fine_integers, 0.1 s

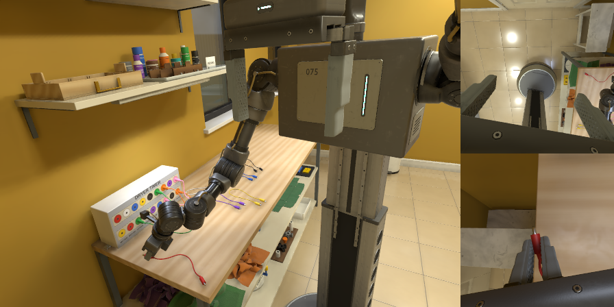R 528 -454 65, 26 -48 -84, -89 -46 -1, 12. L 575 128 641, 0 0 -100, 0 -100 0, 110. Base. Camera 819 290 717, -65 -66 -38, -69 72 -8
52786,-45449,6500,23639,-14327,7075,1163,57461,12774,64097,-31411,6,1,11000,0,0,0

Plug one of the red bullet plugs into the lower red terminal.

52216,-51522,7788,22122,-16334,6336,0,57345,12780,64140,-31411,6,-27,11000,-2,-1,1
